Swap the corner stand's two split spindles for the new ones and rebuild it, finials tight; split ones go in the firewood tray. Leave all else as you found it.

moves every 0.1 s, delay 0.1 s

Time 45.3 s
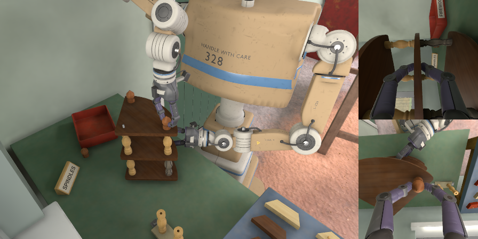C541 R490628396500600500577500436020t500481645i500518646e463540441 L481667418400499509499600499006t500511645i500489646e604650401

R501499501500447500500
R501499501500446500500e507492504
R500499501500447500500
R500499501499448500500
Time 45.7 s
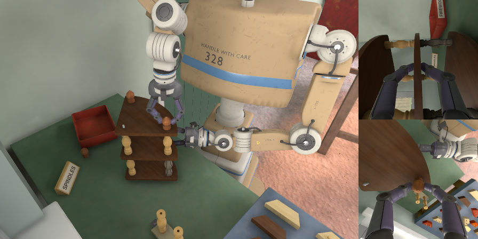C541 R490628396500600500599500511020t500481645i500518646e466536443 L481667418400499509499600500006t500511645i500489646e604651401

R501499501499448500500e508492504
R501499501500446500500
R501499501500446500500
R501499501500446500500
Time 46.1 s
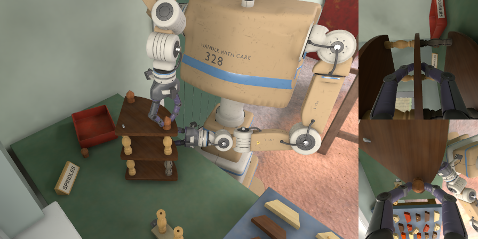C541 R490628396500600500563500578020t500481645i500518646e469533444 L481667418400499509499600499006t500511645i500489646e604651401

R501499501500447500500e504498500
R501499501500447500500e500501499
R501499501500446500500
R501499501500447500500e499502499
